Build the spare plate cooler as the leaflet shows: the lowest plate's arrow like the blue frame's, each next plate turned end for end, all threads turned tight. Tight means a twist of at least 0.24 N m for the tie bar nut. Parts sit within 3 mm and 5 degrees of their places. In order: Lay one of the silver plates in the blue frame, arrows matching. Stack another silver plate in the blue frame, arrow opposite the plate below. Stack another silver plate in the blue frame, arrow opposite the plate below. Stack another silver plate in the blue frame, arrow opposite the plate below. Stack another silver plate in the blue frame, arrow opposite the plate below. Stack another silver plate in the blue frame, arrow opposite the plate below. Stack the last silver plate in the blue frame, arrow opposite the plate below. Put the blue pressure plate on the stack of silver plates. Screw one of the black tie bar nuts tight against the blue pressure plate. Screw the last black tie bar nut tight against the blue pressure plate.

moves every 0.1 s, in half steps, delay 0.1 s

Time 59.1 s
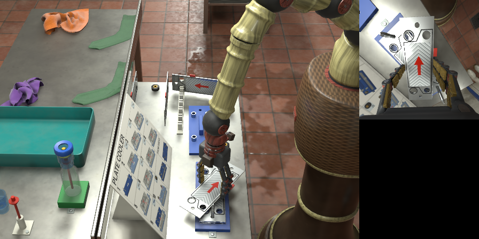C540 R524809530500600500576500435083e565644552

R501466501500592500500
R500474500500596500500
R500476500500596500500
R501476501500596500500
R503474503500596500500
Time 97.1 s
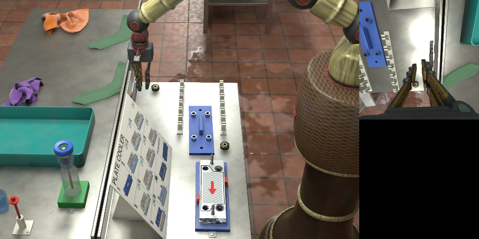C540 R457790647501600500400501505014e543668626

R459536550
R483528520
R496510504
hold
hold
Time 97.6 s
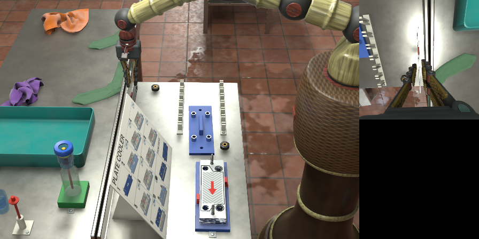C540 R449796657500600500400500505014e541680630

hold
hold
R501498499
hold
R503504497
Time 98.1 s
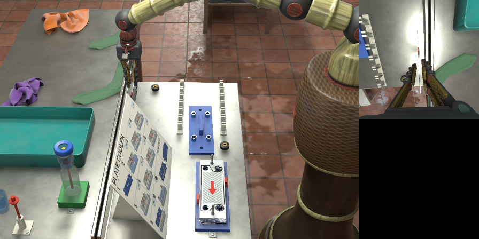C540 R449797657500600501400500505014e541680629

R503518494499502501500
R504532493
R504538496
R503528500500500500486
R503516500
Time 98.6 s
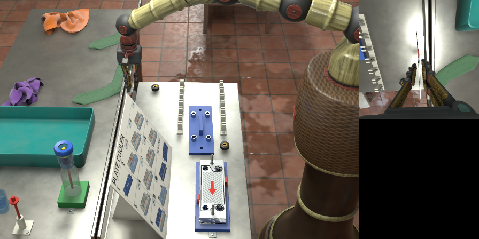C540 R449804656500600500400500506014e540686630

hold
hold
hold
hold
hold
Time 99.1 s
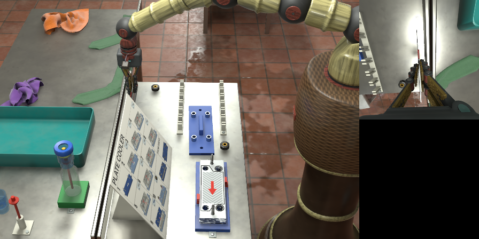C540 R449805656500600500400500506005e540687630

hold
hold
R517474486
R534452469501496499500
R559438440501486496500
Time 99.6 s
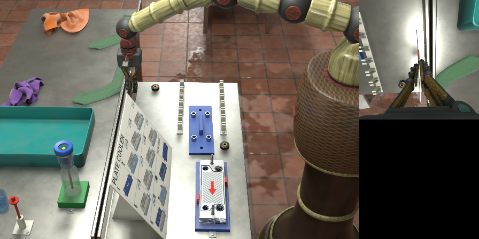C540 R450803655500600500400500506004e541679628

R584446417501474487500
R598458400501458479500
R601468397504442470500
R602476399510426465500
R598478403514416463500
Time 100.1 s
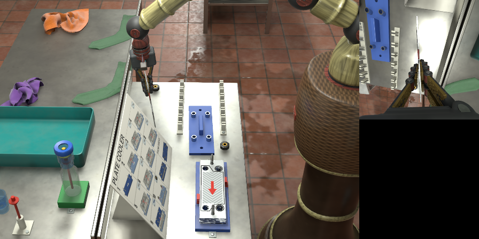C540 R471793633513599505405514473004e545658614

R599476404521412464500
R597474404527412467500
R595474403531412471500
R591472402534412477500
R587474400537412483500
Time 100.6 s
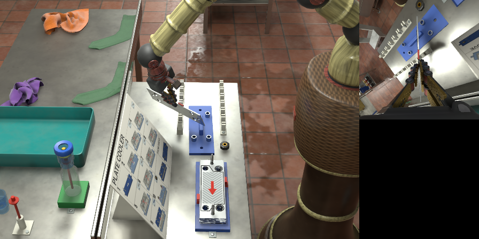C540 R494787609522589541454546424004e552646585

R582472399538412487500
R577474396540414494500
R572472395541414501500
R567472392540414508500
R561470389538414512500
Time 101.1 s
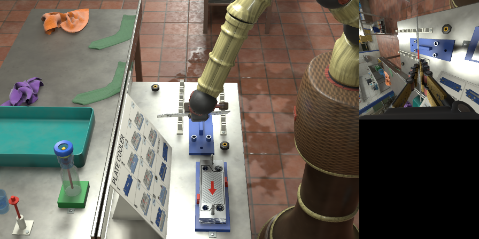C540 R513781582481567572514574434004e570640552

R555468386536414518500
R553470384531414522500
R550472381529414528500
R548482379524414532500
R547506378517418534500
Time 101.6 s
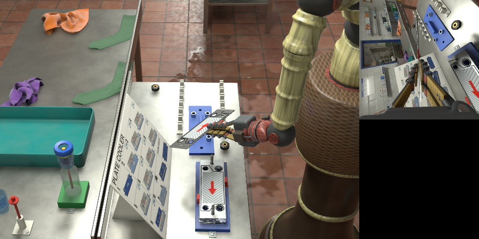C540 R527774552422538550532592478004e592646527

R544536384512428531500
R533578412506444525500
R519606446504460518500
R508606480502476510500
R503582497
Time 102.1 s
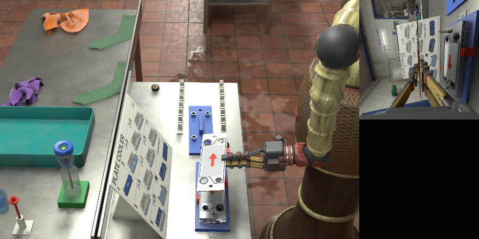C540 R535791529401516506516599499004e596679512

R501544507
R501516507500500500500
R501500504
hold
hold
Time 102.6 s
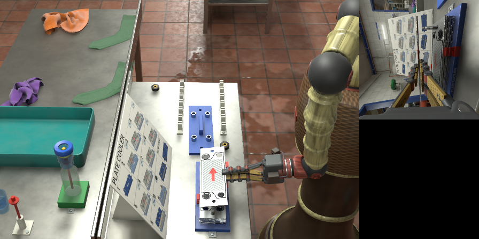C540 R536799529401516503516599499004e595686512

hold
hold
R500508503499500499500
R501520504500502497500
R501528504500502497500
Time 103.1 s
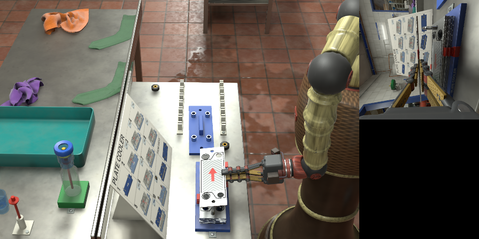C540 R535801529401516504516599498004e595687512

R501528501500500497500
R501532501500500494500
R501534504500500492510
R500524503500500494506
hold
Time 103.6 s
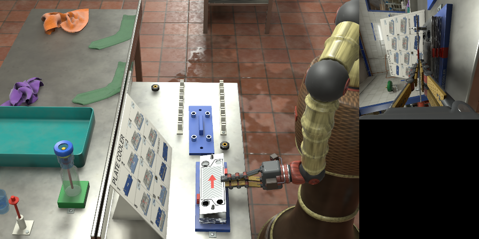C540 R535810529402521504521598499004e594693512

R501498501
R501496501
hold
hold
hold
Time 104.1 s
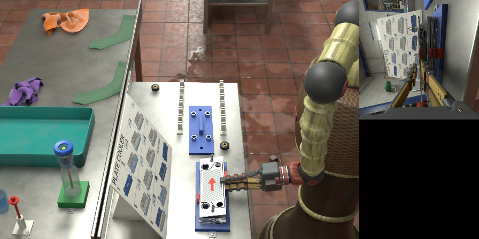C540 R535811529402521504521598499012e594693512

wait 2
R504494501498500484500
R506492500498500467500
R504490501497500455500
R504494504497500452500
R503498503498500451500
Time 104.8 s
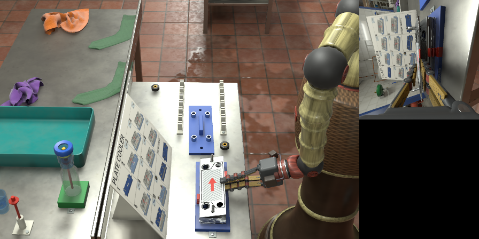C540 R535810529409542503542591497012e590674517

R501502501498500451500
R503504500498500451500
R507498501497500452520
R507462501498500465500
R504420501500500480500
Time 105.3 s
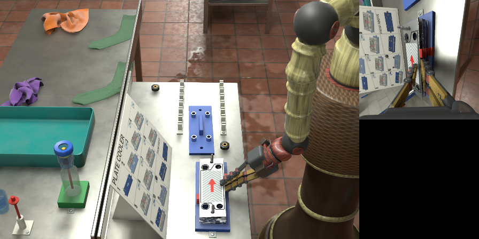C540 R536810529434575502575566496012e585652531

R504384501
R502368510503500497500
R492374540517500500500
R482398578534504497500
R476448611544508481500
